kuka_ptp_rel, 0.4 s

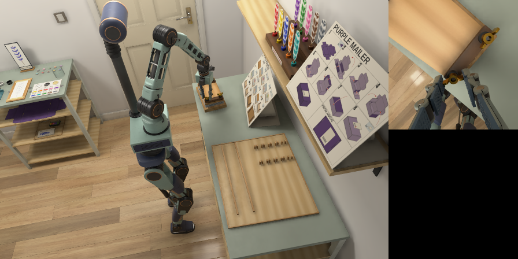R joints -43 28 -3 117 2 35 160, 353 276 114, -1 0 -100, 85 -53 0, 36. Torso joints 425. Base. Camera 211 -1180 1399, 1 68 -73, 98 -15 -12

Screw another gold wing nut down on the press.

PTP_REL {A1 -0.42, A2 -0.04, A3 -0.69, A4 0.12, A5 0.76, A6 -0.29, A7 1.78}
GRIP(46.7)
